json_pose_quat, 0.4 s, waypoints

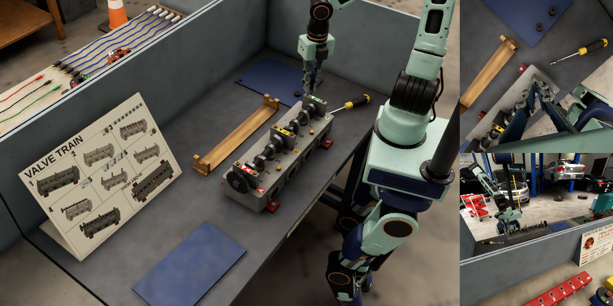R 332 -142 192, -1 1 -100, -76 -65 0, 9. Base. Camera 159 1109 1140, 24 -65 -72, -94 -34 0
{"arm": {"position": [0.332, -0.142, 0.192], "rotation": [0.002, -0.909, 0.417, 0.005], "gripper": 0.009}, "base": [0.000, 0.000, 0.000]}

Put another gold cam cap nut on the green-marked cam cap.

{"arm": {"position": [0.334, -0.142, 0.188], "rotation": [0.003, -0.907, 0.421, 0.004], "gripper": 0.000}}
